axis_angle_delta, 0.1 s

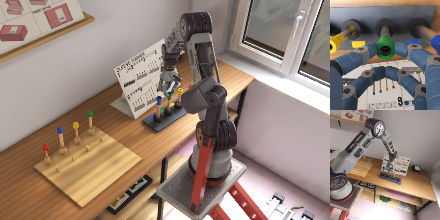R 731 -327 173, 0 -1 -100, 8 100 -1, 17, tips 18 -15 146, 18 18 146, -18 5 142, -18 -5 142. Base. Camera -217 962 1425, 45 -61 -65, -77 -64 6

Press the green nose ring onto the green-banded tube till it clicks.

position: 0.0 0.0 -0.2; gripper: 0.2; thumb: 0.0 2.2 -1.1; index: 0.0 -3.3 -1.7; middle: 0.0 -2.1 -1.3; ring: 0.0 2.1 -1.3
base: 0.0 0.0 0.0
